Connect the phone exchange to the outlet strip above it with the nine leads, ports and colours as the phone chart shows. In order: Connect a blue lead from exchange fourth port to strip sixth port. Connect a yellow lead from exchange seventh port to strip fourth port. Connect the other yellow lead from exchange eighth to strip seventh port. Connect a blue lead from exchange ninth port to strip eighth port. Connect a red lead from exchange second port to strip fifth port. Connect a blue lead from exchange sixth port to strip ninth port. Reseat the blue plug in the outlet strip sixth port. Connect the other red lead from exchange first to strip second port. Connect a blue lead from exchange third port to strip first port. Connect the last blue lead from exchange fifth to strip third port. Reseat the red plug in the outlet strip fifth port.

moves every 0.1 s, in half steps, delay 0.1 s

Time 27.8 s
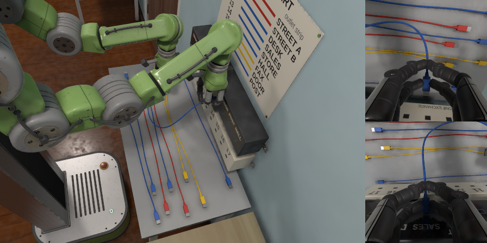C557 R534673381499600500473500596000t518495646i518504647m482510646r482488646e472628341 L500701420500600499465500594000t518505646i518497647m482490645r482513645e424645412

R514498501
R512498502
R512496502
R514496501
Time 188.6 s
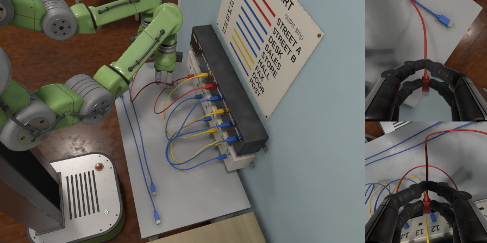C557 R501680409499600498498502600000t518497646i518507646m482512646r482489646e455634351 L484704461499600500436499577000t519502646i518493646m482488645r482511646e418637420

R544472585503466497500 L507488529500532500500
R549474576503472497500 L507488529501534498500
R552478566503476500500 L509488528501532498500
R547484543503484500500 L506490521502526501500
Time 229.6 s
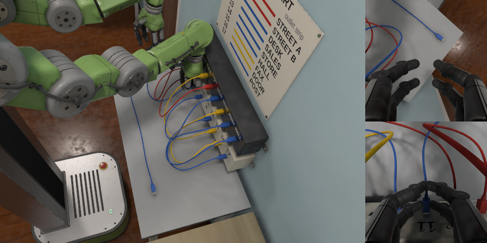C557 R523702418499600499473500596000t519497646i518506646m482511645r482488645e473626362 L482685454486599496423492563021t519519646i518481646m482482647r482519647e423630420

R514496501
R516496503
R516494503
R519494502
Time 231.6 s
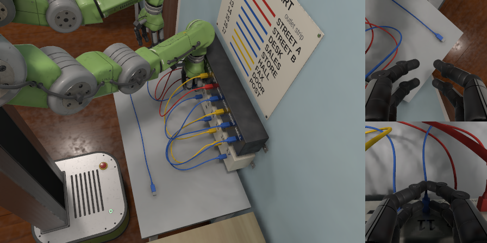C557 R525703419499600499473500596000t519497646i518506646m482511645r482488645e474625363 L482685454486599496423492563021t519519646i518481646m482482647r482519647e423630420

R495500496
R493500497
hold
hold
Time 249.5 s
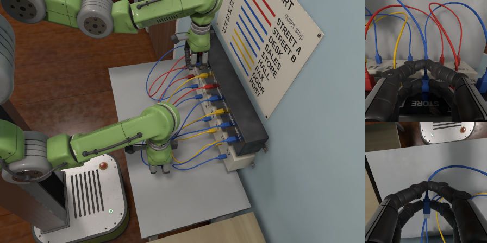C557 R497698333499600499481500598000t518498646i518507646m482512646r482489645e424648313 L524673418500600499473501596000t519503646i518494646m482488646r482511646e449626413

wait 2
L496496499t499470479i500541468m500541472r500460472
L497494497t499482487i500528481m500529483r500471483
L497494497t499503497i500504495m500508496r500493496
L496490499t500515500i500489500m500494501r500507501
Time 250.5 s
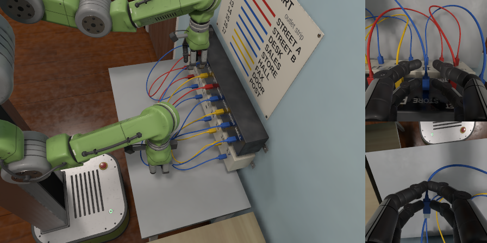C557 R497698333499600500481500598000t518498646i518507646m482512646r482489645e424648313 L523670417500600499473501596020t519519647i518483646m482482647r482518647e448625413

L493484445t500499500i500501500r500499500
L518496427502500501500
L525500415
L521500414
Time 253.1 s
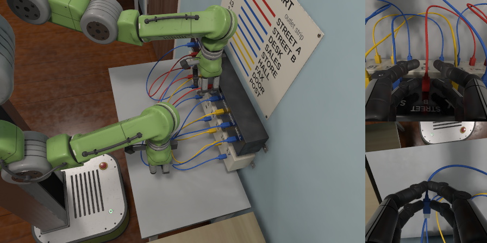C557 R497698333499600500481500598000t518498646i518507646m482512646r482489645e424648313 L532673393500600501472499596021t519519646i518482647m482481647r482518647e456622403

hold
hold
Lt500498500i500502500m500502500r500498500
Lt500495500i500505500m500505500r500495500
Lr500495500
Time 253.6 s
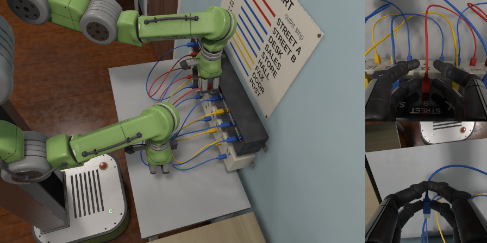C557 R497698333499600500481500598000t518498646i518507646m482512646r482489645e424648313 L532674393500600501472500596019t519518646i518482647m482482647r482518647e455622403

Lt500495500i500505500m500505500r500495500
Lt500495500i500505500m500505500r500495500
Lt500495500i500505500m500505500r500499500
Lt500495500i500505500m500500499
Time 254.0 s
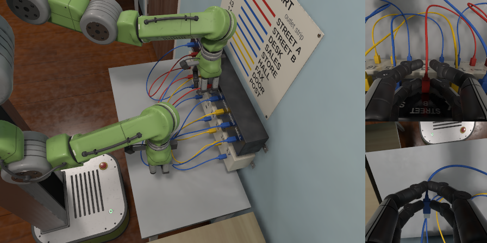C557 R497698333499600500481500598000t518498646i518507646m482512646r482489645e424648313 L532674393500600501472500596007t519511646i518488647m482486647r482514647e455622403

Lt500495500i500505500m500500499
Lt500495500i500505500
Lt500494500i500506500
Lt500493499i500507499
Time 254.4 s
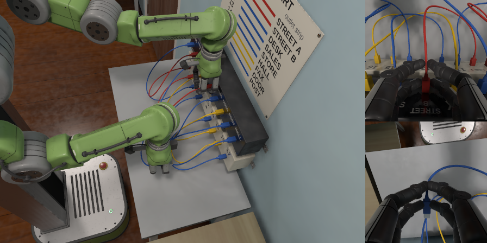C557 R497698333499600500481500598000t518498646i518507646m482512646r482489645e424648313 L532674393500600501472500596001t519508648i518491648m482486647r482514647e455622403

Lt500493497i500510496m500507498r500492497
Lt500480489i500528484m500526488r500473487
Lt500469479i500542469m500540475r500459474
Lt500465475i500547462m500544468r500455467
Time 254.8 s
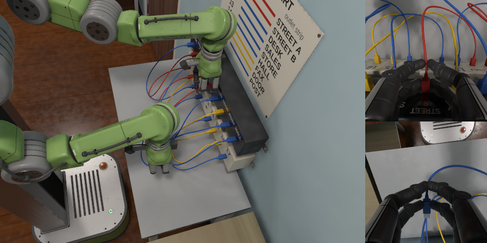C557 R497698333499600500481500598000t518498646i518507646m482512646r482489645e424648313 L532674393500600501472500596000t519507648i518492648m482488646r482512647e455622403

Li500546463m500543469r500456468
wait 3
L497496500
hold
L497496500
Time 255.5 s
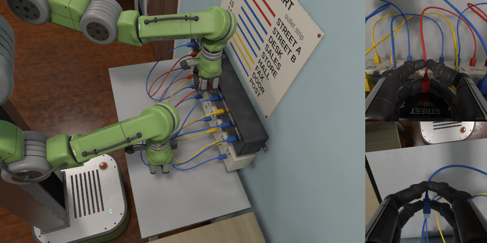C557 R497698333499600500481500598000t518498646i518507646m482512646r482489645e424648313 L532674393500600501472499596000t519507647i518492647m482488646r482511646e455622403

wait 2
L493496499
L487496497
L475496493
L459496490
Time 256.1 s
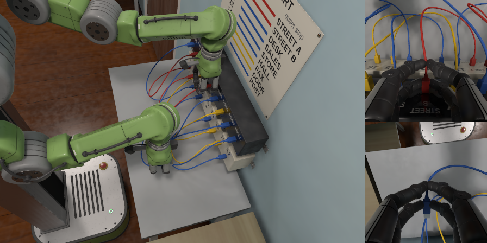C557 R497698333499600500481500598000t518498646i518507646m482512646r482489645e424648313 L531673393500600501472500596000t519506647i518492647m482488646r482511646e455622403

L439490489e458520502
R495498503 L430484497t500469478i500542466e449522505
R497496529 L433486525
R500492557500502500500 L440490555
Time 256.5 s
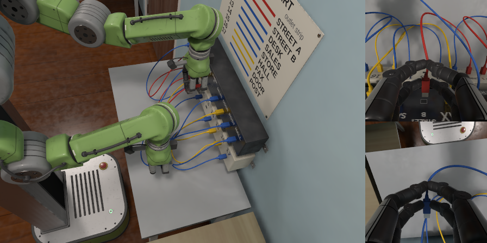C557 R496698333500600500481500598000t518498646i518507646m482512646r482489645e423648313 L521671391501600501472500596000t519503646i518495646m482488646r482511646e446626403

R498490581 L444494578
R493492597 L445496590
R489494602 L446496592
R492498602 L446494592
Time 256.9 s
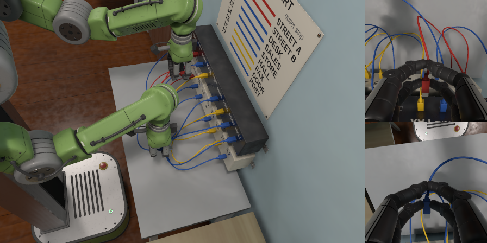C557 R496697349500600499481501598000t518498646i518507646m482512646r482489645e429648314 L509670405501600500472500596000t519504646i518494646m482488646r482511646e434628408

R503504601 L454492594e465488523
R517508596503498500500 L464492595e477484522
R539514588503496500500 L474494582
R558520578503494500500 L481496562
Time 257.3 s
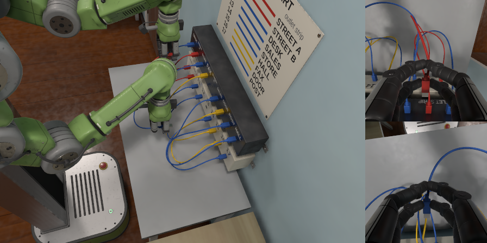C557 R497697370500600499481501598000t518498646i518507646m482512646r482489645e439648322 L500668425501600500472500596000t519504646i518494646m482488646r482511646e426627413

R573520562503492500500 L491494534
R580520547501492498500 L494498511
R582514541503492497500
R577506539504494498500
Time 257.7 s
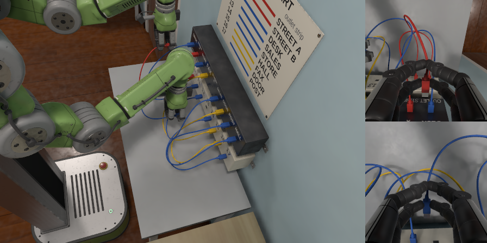C557 R511702384499600498476501597000t518498646i518507646m482512646r482489645e453646334 L497668434501600500472500596000t519504646i518494646m482488646r482511646e425627415

R560498528504496498500
R542496518
R521498506
R507498501
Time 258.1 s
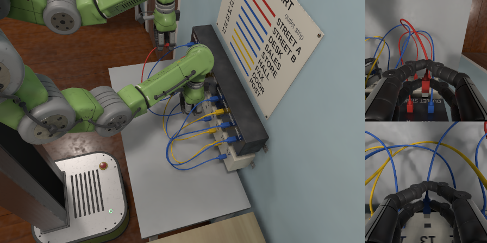C557 R525703391499600500473500596000t518498646i518507646m482512646r482489645e465640343 L497668434501600501472500596000t519504646i518495646m482488646r482511646e425627415

hold
hold
hold
hold
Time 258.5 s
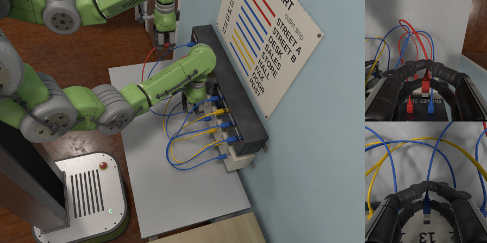C557 R525703391500600500473500596000t518498646i518507646m482512646r482489645e465640342 L497668434500600501472500596000t519504646i518495646m482488646r482511646e425627415

hold
L500500497
hold
hold
L498498499
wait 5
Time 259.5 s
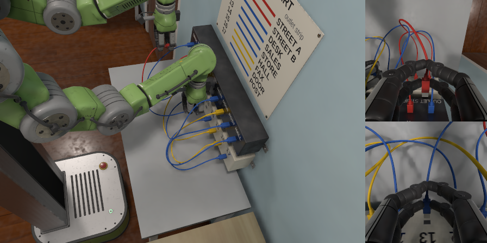C557 R525703391500600500473500596000t518498646i518507646m482512646r482489645e465640342 L497668433500600500472500596000t519504646i518495646m482488646r482511646e425627415

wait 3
R500498500
R504498501
R507498501
R509498502
R509498502
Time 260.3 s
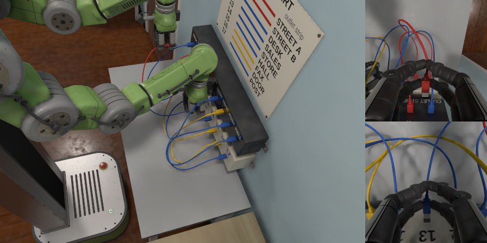C557 R526703392500600500473500596000t518498646i518507646m482512646r482489645e466640343 L497668433500600500472500596000t519504646i518495646m482488646r482511646e425627415

R509498502
R507498501
R507496501
R507494501
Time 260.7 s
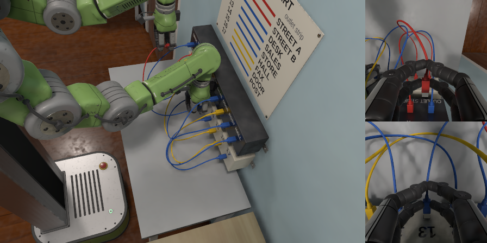C557 R528703392500600500473500596000t518498646i518507646m482512646r482489645e468638344 L497668433500600500472500596000t519504646i518495646m482488646r482511646e425627415

R509494502
R510494503
R513496503
R512496502
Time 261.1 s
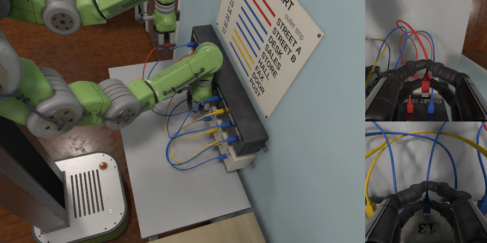C557 R530703393499600500473500596000t518498646i518507646m482512646r482489645e470637345 L497668433501600501472500596000t519504646i518495646m482488646r482511646e425627415

R512496502
R512496502
R513496503
R515494504
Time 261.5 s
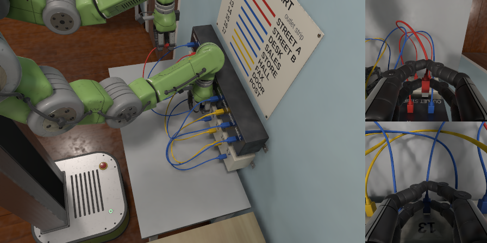C557 R530703393499600500473500596000t518498646i518507646m482512646r482489645e470636346 L497668433501600501472500596000t519504646i518495646m482488646r482511646e425627415

R516494503
R517494504
R515496504
R513494503
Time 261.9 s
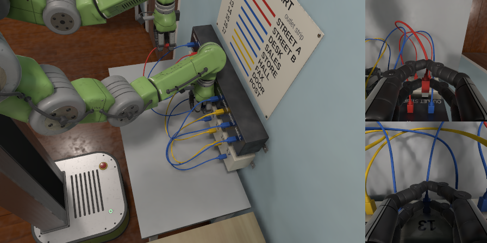C557 R532703393499600500473500596000t518498646i518507646m482512645r482489645e472636346 L497668433500600501472500596000t519504646i518495646m482488646r482511646e425627415

R515494504
R517496504
R519496505
R521494506
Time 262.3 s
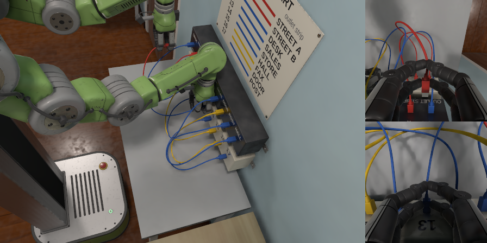C557 R532703393499600500473500596000t518498646i518507646m482512645r482489645e472635346 L497668433501600501472500596000t519504646i518495646m482488646r482511646e425627415

R523494506
hold
R503502500500500500500
hold
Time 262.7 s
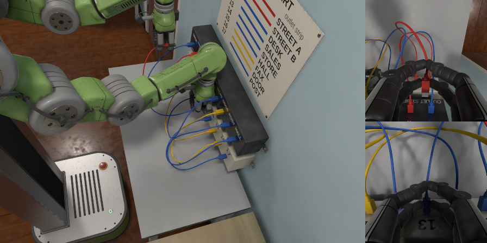C557 R532703393499600500473500596000t519498646i518507646m482512645r482489645e472635347 L497667433501600501472500596000t519504646i518495646m482488646r482511646e425627415

hold
hold
hold
hold
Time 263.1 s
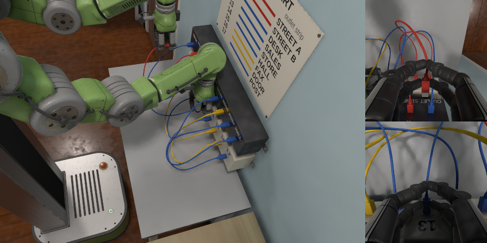C557 R532703393499600500473500596000t519498646i518507646m482512645r482489645e472636346 L497668433501600501472500596000t519504646i518495646m482488646r482511646e426627415

R502500501
R498500499
R496500499
R494500498
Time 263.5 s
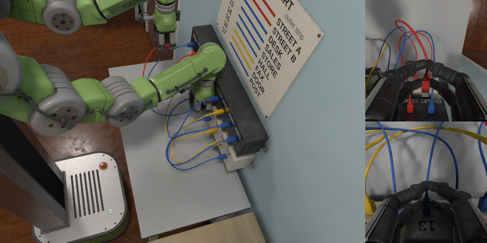C557 R532703393499600500473500596000t518498646i518507646m482512645r482489645e471636346 L498668433500600500472500596000t519504646i518495646m482488646r482511646e426627415

hold
R494500498
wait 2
Rt500526481i500461471m500462475r500538474
R494498498t500510491i500478486m500477488r500522488
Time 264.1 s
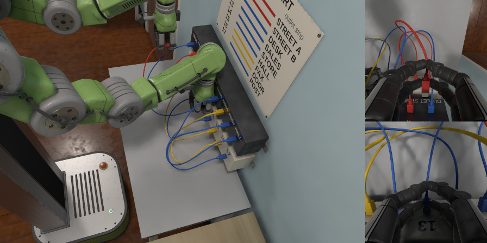C557 R532703393499600500473500596000t518498646i518507646m482512645r482489645e471636346 L498668433500600500472500596000t519504646i518495646m482488646r482511646e425627415

R496496499t500491499i500502498m500498499r500501499
R494494498t500484501i500512500m500506501r500493501 Li500543465
R488486496t500484502m500507501r500492501
R478476492t500490502m500507501r500493501
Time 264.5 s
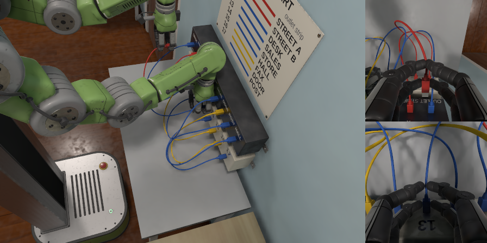C557 R531702393499600500473500596008t518487646i518511645m482515646r482485646e471636346 L498668433500600500472500596000t519504646i518495646m482488646r482511646e425627415

R459464487t500497501m500503501r500497501
R442458479500502500500
R433454471499504502500t500501500m500499500r500501500
R432450466499508502500
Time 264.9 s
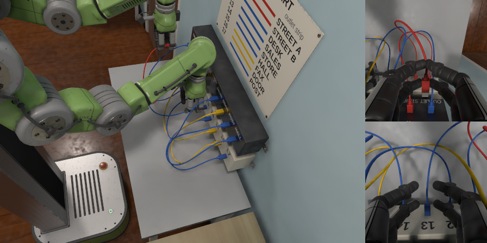C557 R522695390500600500474500597021t518481647i518519646m482520647r482481647e464640342 L497668433500600500472500596000t519504646i518495646m482488646r482511646e425627415

R438444460499512502500
R445438450499516502500 L499498494
R457434439499518502500 L510500472
R467434427499520502500 L520502444
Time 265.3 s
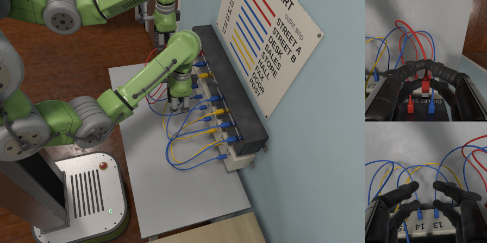C557 R509681379500600501485499599021t518482647i518519646m482519647r482481647e452641332 L498668431500600500472500596000t519504646i518495646m482488646r482511646e426627415

R477438417497520503500 L529502420
R488446410497520503500 L532504407
R499460403497522503500 L535506403
R507478400499522502500 L535510403
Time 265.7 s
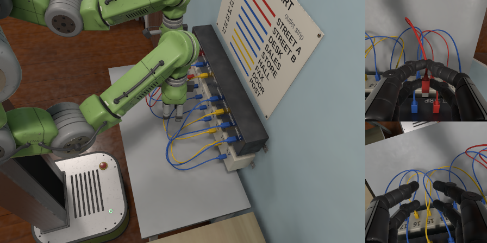C557 R506670363499600501498499600021t518482647i518519646m482519647r482481647e446636325 L504669416500600501472499596000t519504646i518495646m482488646r482511646e429626412

R514498398499520502500 L539512405
R518510399497520500500 L545512410
R518516414497516500500 L556510425
R515516437497512500500 L564508444
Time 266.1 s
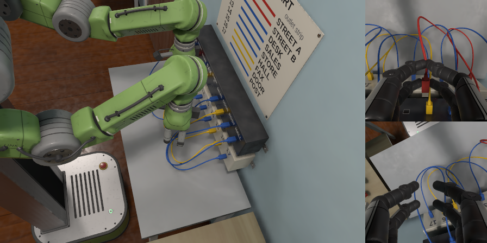C557 R509670343499600501512499599021t518482647i518519646m482519647r482481647e441634319 L513672396500600501472499596000t519504646i518495646m482488646r482511646e437624406

R508510465497508500500 L557504471e557494487
L543500491
L522498505
hold
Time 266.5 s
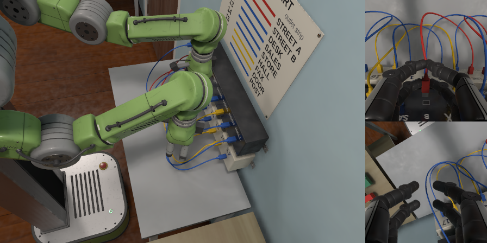C557 R511672336499600500517500599021t518482647i518519646m482519647r482481647e441636317 L525673390500600501472499596000t519504646i518495646m482488646r482511646e449622402

L497498503498502499500
R497498500 L497498500
hold
hold
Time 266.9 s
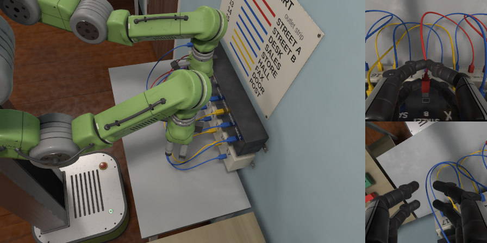C557 R510672336499600500517500599021t518482647i518519646m482519647r482481647e441636317 L525673391500600500473500596000t519504646i518495646m482488646r482511646e449622402

hold
hold
L496498502
hold
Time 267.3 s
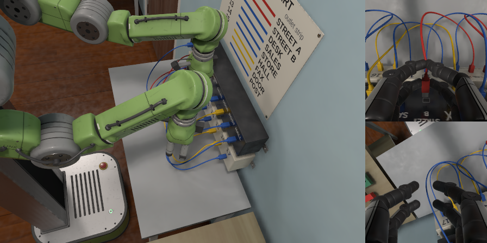C557 R511672336499600500517500599021t518482647i518519646m482519647r482481647e441636317 L525673391500600500473500596000t519504646i518495646m482488646r482511646e449622402

hold
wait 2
L499500502
L502500504
L506502505
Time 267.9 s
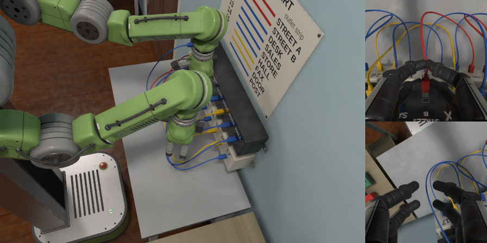C557 R511672336499600500517500599021t518482647i518519646m482519647r482481647e441636317 L525673391500600500473500596000t519504646i518495646m482488646r482511646e449622402

L506502505
L506502505
L509500505
L510500503
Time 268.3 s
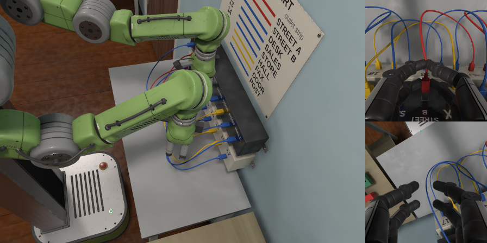C557 R511672336499600500517500599021t518482647i518519646m482519647r482481647e441636317 L528674392500600500473500596000t519504646i518495646m482488646r482511646e452621403

L506500502
L505498504
L505496504
L506496502
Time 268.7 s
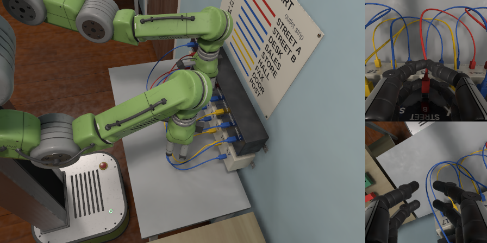C557 R511672336499600500517500599021t518482647i518519646m482519647r482481647e441636317 L529674393500600500473500596000t519504646i518495646m482488646r482511646e453621403

L509496505
L512498504
L513498506
L512496504
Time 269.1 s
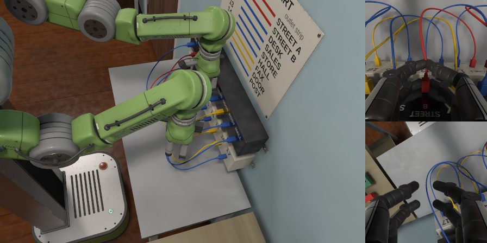C557 R510672336499600500517500599021t518482647i518519646m482519647r482481647e441636318 L531674393499600500473500596000t519504646i518495646m482488646r482511646e455620403

L511496506
L512496504
L513496506
L513496506
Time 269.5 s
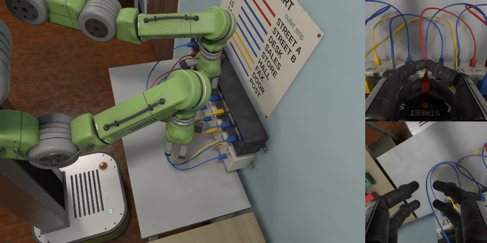C557 R510671336499600500517500599021t518482647i518519646m482519647r482481647e441636318 L531674393500600500473500596000t519504646i518495646m482488646r482511646e456620403

L512496504
L512496504
L513496506
L515496507
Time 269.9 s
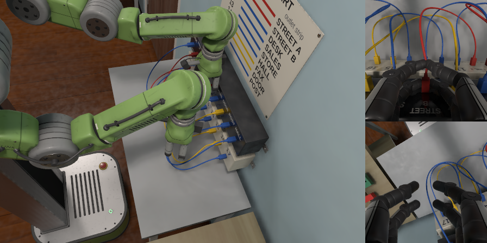C557 R510671336499600500517500599021t518482647i518519646m482519647r482481647e441636318 L532674393499600500473500596000t519504646i518495646m482488646r482511646e457619403

L518496507
L503502503500500500500
L503498503
hold
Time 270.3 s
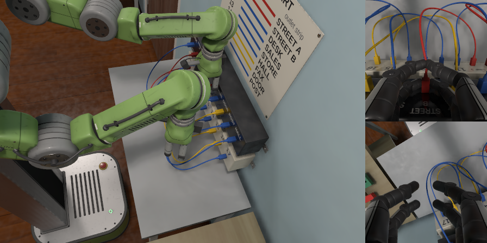C557 R510671336499600500517500599021t518482647i518519646m482519647r482481647e441636318 L532674393499600500473499596000t519504646i518495646m482488646r482511646e457619403

hold
L505498504500498497500
hold
hold
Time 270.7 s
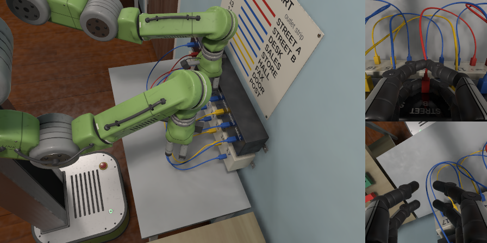C557 R510671336499600500517500599021t518482647i518519646m482519647r482481647e442636318 L532674393500600500473500596000t519504646i518495646m482488646r482511646e456619403

L503496503
L500496503
L497496500
L494496501
hold
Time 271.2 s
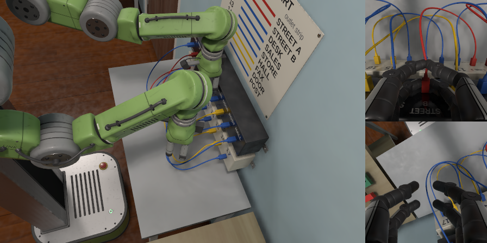C557 R511672336499600500517500599021t518482647i518519646m482519647r482481647e441636318 L532674393500600500473500596000t519504646i518495646m482488646r482511646e455620403

L494498501
hold
hold
R505512484500506500500 L494496501t499470479i500542467m500541471r500458470
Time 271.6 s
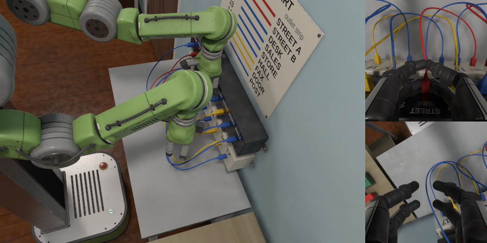C557 R511672336499600500517500599021t518482647i518519646m482519647r482481647e441636317 L532674393500600500473500596000t519504646i518495646m482488646r482511646e455620403

R513528464500512500500e507514495 L494494501t500482488i500528481m500530483r500470482
R523542449498518499500e506512492 L497494500t500502498i500503496m500508496r500493496
R528550440500520497500 L494490501t500514500i500488500m500494500r500507500
R529552436500522497500 L486480499t499515501i500485500m500493500r500508500
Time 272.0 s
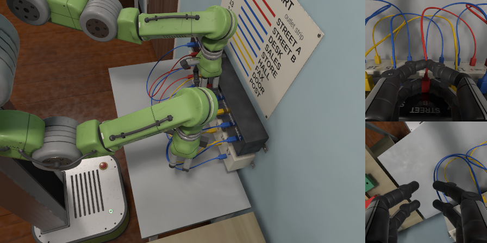C557 R515679328498600500526501596021t518482647i518519646m482519647r482481647e442637317 L532673393500600500473500596000t519507645i518494646m482487646r482512646e455620403

R530552434500522497500 L473472496t499514501i500486500m500493500r500508500
R530552437500522497500 L449470502500496500500t500505501i500493501m500496501r500504501
R529550439498522499500 L428474516500492500500t500500501i500499500m500499500
R524542448498518499500 L418486541500484500500t500498500m500501500r500499500
